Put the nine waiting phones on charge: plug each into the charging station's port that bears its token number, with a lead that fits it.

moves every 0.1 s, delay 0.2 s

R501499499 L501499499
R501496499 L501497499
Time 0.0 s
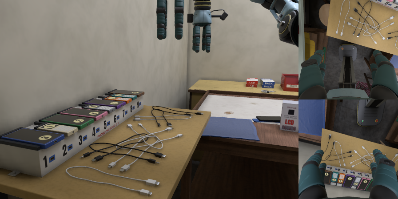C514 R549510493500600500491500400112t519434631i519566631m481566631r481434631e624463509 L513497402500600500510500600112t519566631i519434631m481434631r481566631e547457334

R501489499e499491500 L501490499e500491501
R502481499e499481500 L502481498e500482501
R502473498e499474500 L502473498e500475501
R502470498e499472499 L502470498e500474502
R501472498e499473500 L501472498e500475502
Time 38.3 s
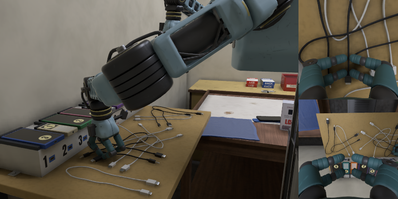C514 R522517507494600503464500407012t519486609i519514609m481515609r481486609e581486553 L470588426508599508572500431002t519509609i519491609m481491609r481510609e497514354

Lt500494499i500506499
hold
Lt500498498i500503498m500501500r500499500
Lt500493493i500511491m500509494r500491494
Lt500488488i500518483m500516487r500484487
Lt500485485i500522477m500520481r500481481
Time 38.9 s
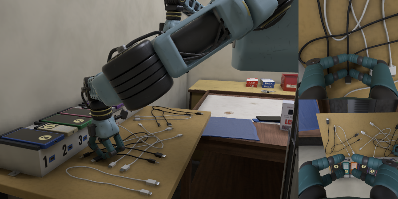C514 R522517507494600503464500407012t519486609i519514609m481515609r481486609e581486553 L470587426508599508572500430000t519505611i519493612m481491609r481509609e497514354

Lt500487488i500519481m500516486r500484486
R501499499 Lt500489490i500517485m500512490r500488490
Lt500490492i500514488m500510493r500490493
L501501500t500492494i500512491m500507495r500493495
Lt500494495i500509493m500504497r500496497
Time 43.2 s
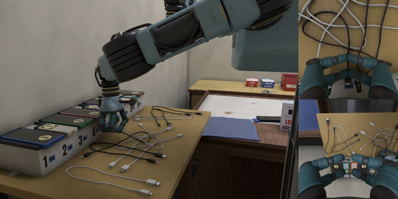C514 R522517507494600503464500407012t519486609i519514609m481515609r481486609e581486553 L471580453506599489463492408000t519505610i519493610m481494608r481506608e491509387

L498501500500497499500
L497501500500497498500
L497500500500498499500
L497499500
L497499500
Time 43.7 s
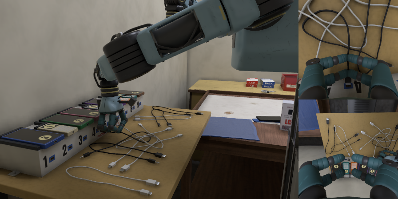C514 R522517507494600503464500407012t519486609i519514609m481515609r481486609e581486553 L471580453508599489465492407000t519505610i519493610m481494608r481506608e492510388

hold
hold
hold
L499499500
L498498500
L496498500500501500500t500490492i500514488m500510492r500490492
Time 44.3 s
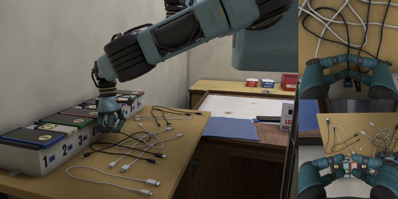C514 R522517507494600503464500407012t519486609i519514609m481515609r481486609e581486553 L470580453508599489466492406000t519505610i519493610m481494608r481506608e492509389

L495498501t500489491i500516486m500512490r500489490
L494498501t500488489i500518483m500513488r500487488
L493499502t500487488i500519481m500515486r500485486
L492499502500500501500t500486486i500521478m500516483r500484483
L492499502t500485485m500517482r500483482
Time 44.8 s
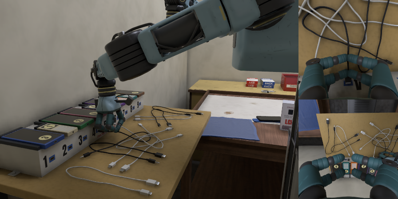C514 R523517507494600503464500407012t519486609i519514609m481515609r481486609e581486553 L469580454508599488465492407000t519505610i519493610m481494608r481506608e492509390

L493499501t500485486i500521478
hold
hold
hold
hold
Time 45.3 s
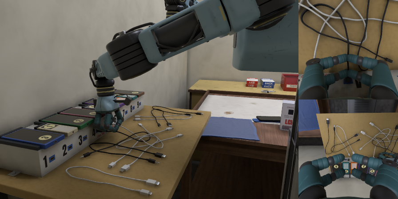C514 R523517507494600503464500407012t519486609i519514609m481515609r481486609e580486553 L467580454508599488465492407000t519504610i519494610m481494608r481506608e492509391

L497499500t500488488i500519481m500515485r500485485
L498499500t500499495i500506491m500503494r500497494
L500499500t500513499i500490498m500488500r500512500
L501499499t500517499i500483499m500483501r500517501
R500499499 L503499499t500516501i500482501m500481502r500519502
Li500489501m500484502r500511502
R502498498 L504498498m500491501r500504501
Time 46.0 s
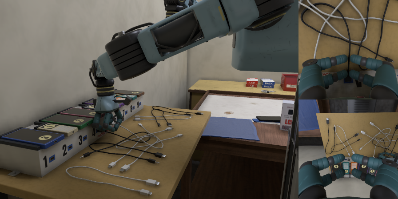C514 R522517507494600502464500407012t519486609i519514609m481515609r481486609e580486553 L467580454507599488465492407011t519514608i519488608m481488607r481513607e492509391

L503496497m500499500
R499504499500498500500 L504491497501500502500m500501500
R496512499500496500500 L505484497501500503500
R490527500499492499500e499508499 L510473495501500504500
R485541501499488498500e495512497 L514462492501500504500t500495500i500505500m500505500r500495500
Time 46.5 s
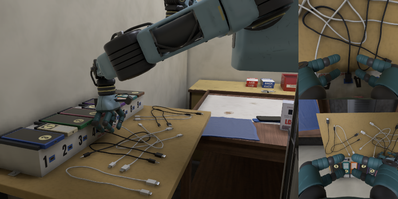C514 R522517507494600502465500407012t519486609i519514609m481515609r481486609e580486553 L468579454507599489465492407030t519523609i519477609m481475609r481523609e491509390

R479553501499484497500e490517495 L518451485502500503500
R476561501500482496500 L520445477502500502500m500505500r500495499
R475565501500481496500 L519442467502500501500t500495500i500505500m500505500r500495499e493477459
R475566502500481497500 L518443459503500501500i500504500m500505500r500496500
R475564502500482498500 L517444455503500502500t500499499i500502499m500502499r500498499
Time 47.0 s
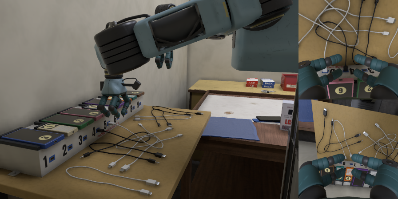C514 R515535508498600500482500402012t519486609i519514609m481515609r481486609e578492552 L474562450501600492466492406022t519519609i519481609m481480609r481519609e488504379

R475562502501485499500 L518445453503501502500t500496497i500507496m500507496r500493496
R475557501501489499500 L518445453503501502500t500498500i500502499m500502499r500498499
R476552501 L517445453503501502500t500496498i500506497m500506497r500494497
R480542501501497501500 L516446455503501502500t500502502i500498502m500498502r500502502
R485531500 L516450457502501501500t500502501m500498502
